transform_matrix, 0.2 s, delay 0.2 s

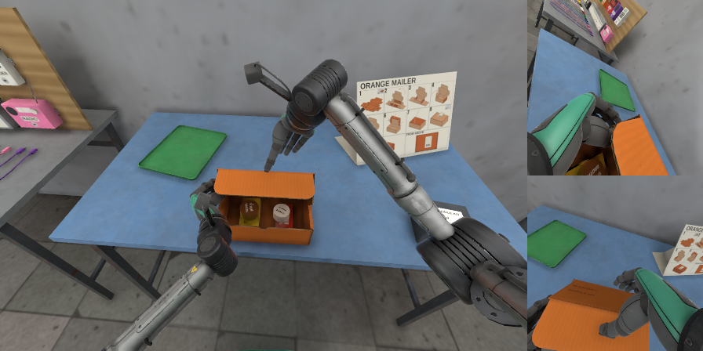R 497 -26 252, -10 36 -93, 95 -26 -20, 78, tips 15 0 125, 21 93 126, 4 94 126, -12 94 122, -28 95 107. L 499 109 157, 92 -36 -18, -32 -92 20, 0, tips 15 -41 123, 21 -54 124, 4 -57 124, -12 -58 122, -27 -56 109. Base. Head 0 43. Camera 104 -1 585, 70 -1 -71, -1 -100 0
right matrix: 0.310 0.945 -0.099 0.497 0.897 -0.257 0.361 -0.026 0.315 -0.201 -0.927 0.252; gripper: 0.078; thumb: 0.015 0.000 0.125; index: 0.021 0.093 0.126; middle: 0.004 0.094 0.126; ring: -0.012 0.094 0.122; little: -0.028 0.095 0.107
left matrix: 0.241 -0.322 0.916 0.499 0.126 -0.925 -0.359 0.109 0.962 0.202 -0.182 0.157; gripper: 0.000; thumb: 0.015 -0.041 0.123; index: 0.021 -0.054 0.124; middle: 0.004 -0.057 0.124; ring: -0.012 -0.058 0.122; little: -0.027 -0.056 0.109
base: 0.000 0.000 0.000
head: -0.008 0.743

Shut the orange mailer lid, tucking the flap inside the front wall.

right matrix: 0.062 0.936 -0.346 0.493 0.994 -0.027 0.106 0.016 0.090 -0.350 -0.932 0.236; gripper: 0.090; thumb: 0.015 -0.007 0.125; index: 0.021 0.100 0.126; middle: 0.004 0.101 0.126; ring: -0.012 0.101 0.122; little: -0.028 0.101 0.104
left matrix: 0.248 -0.322 0.914 0.499 0.129 -0.924 -0.360 0.109 0.960 0.207 -0.188 0.154; thumb: 0.019 -0.059 0.115; index: 0.021 -0.051 0.123; middle: 0.005 -0.051 0.121; ring: -0.012 -0.055 0.120; little: -0.027 -0.055 0.109
